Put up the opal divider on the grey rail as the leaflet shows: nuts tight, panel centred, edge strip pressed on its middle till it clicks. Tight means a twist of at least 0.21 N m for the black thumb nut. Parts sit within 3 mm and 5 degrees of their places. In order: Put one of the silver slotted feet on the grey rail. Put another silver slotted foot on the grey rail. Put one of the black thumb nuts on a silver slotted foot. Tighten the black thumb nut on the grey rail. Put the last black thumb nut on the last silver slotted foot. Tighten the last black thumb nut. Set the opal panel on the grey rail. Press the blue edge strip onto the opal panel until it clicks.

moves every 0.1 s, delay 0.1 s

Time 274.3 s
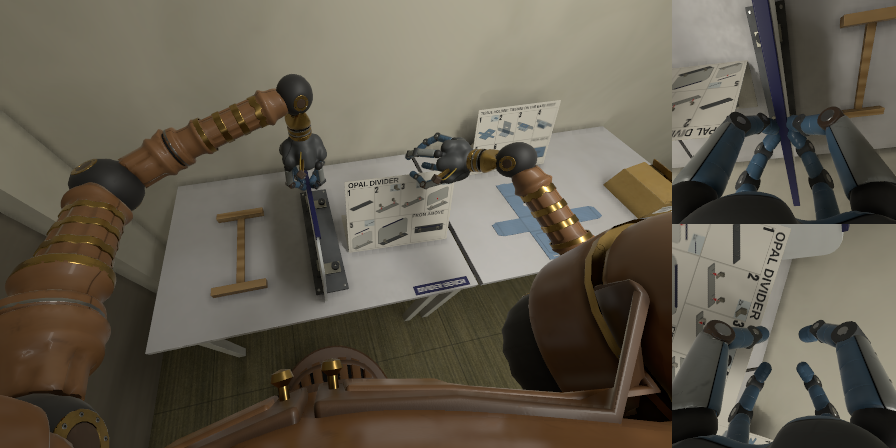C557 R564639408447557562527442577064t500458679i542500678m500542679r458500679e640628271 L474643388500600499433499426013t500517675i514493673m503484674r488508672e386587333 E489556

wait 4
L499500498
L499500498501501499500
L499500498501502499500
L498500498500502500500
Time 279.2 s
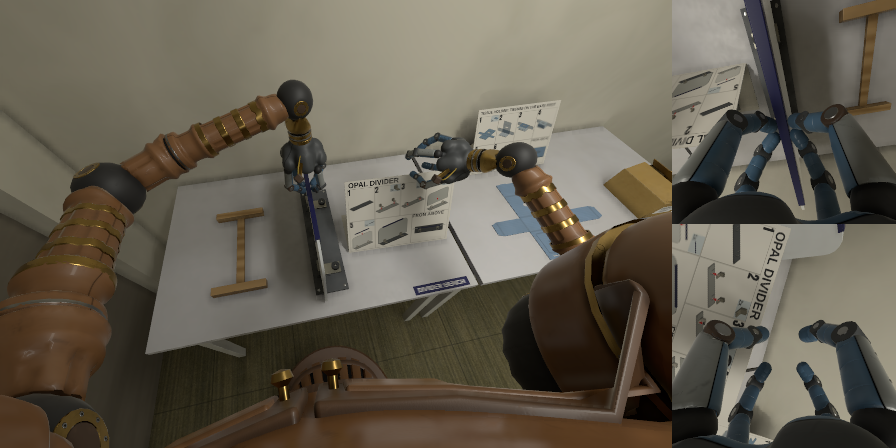C557 R564639408447557562527442577064t500458679i542500678m500542679r458500679e640628271 L474646388501600499429500430027t500524676i521494674m501478675r480507674e386589332 E489556

Lt500508502i512506504m499491503r486493505
Lt500504502i505503503m500495503r494496503
Lm500497502
Lt500501501r500499500
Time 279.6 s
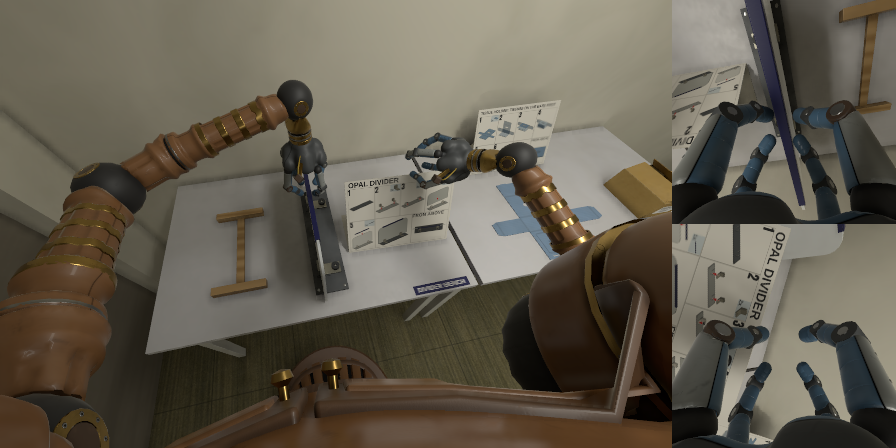C557 R564639408447557562527442577064t500458679i542500678m500542679r458500679e640628271 L474646388501600499429500430045t500532679i533499679m500468679r468500678e386589332 E489556

Lr500499500
Lm500499500
Lt500501500
L499498499t500506500i506501499m500493500r494500500
L498497499t500512500i512501499m500488500r488500500
L498490498t500516500i516500500m500484500r484500500
L499479497t500516500i517500500m500483500r483500500
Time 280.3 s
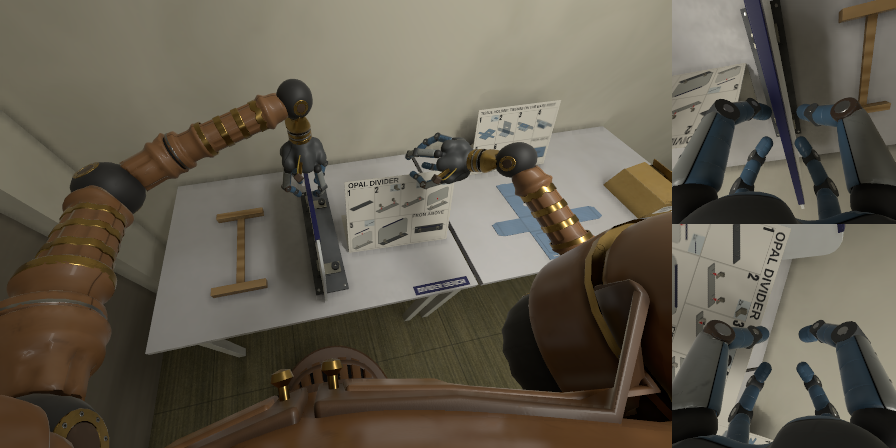C557 R564639408447557562527442577064t500458679i542500678m500542679r458500679e640628271 L474645388501600499429500430062t500541679i540500678m500460679r460500678e386589332 E489556

L500467496e501479506
L500460495i507500500e497462507
L500455492e496456506
L501453487e496453504
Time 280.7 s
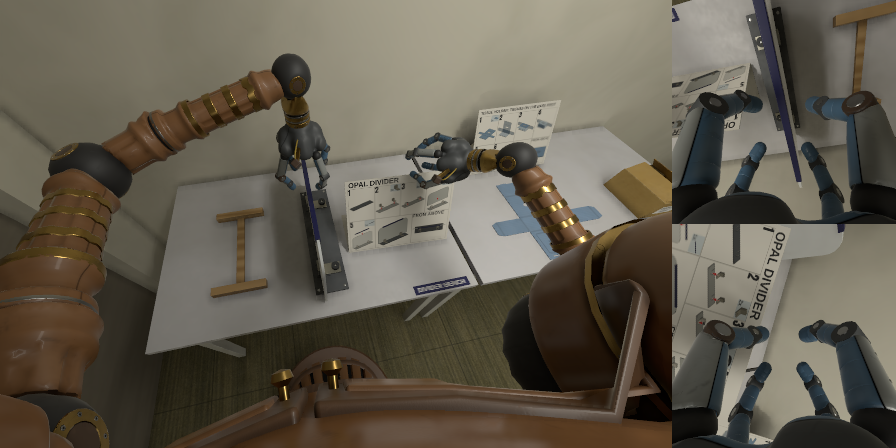C557 R564639408447557562527442577064t500458679i542500678m500542679r458500679e640628271 L474631387501600499429500430089t500554679i554500678m500446679r446500678e385579334 E489556

L502455484e497460502
Re500500503 L502457483e498459500
L502464483e499461499
L502471483e500475499
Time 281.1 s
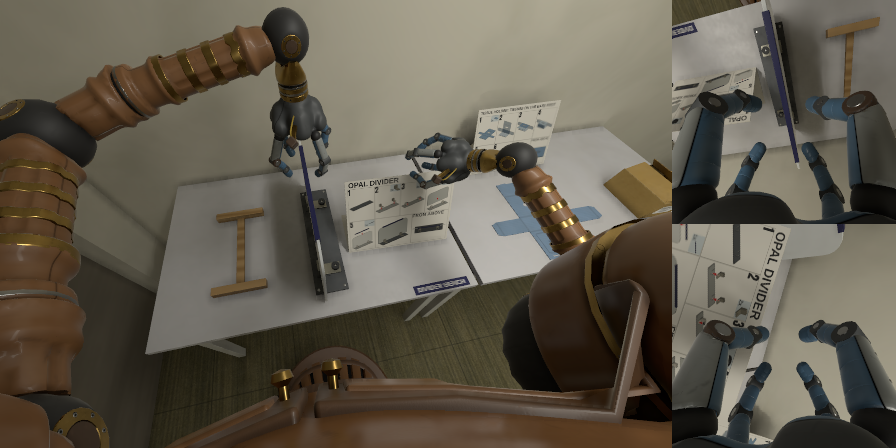C557 R564639408447557562527442577064t500458679i542500678m500542679r458500679e640628271 L475611381501600500429500430090t500555679i555500679m500445679r446500678e382560335 E489556

L501479486e501489500
L500485492e501491500
L499492495e503495501
Le502500501
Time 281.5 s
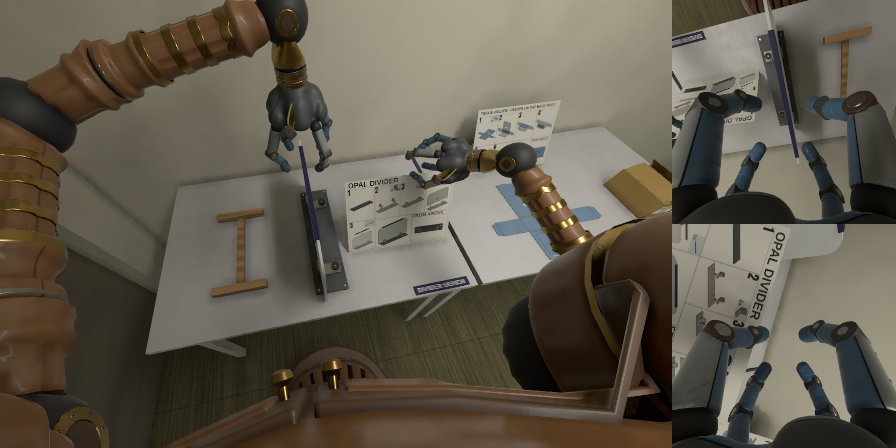C557 R564640408447557562527442577064t500458679i542500678m500542679r458500679e640628271 L476603376501600499429500430090t500555679i555500679m500445679r446500678e381551334 E489556

hold
hold
hold
hold
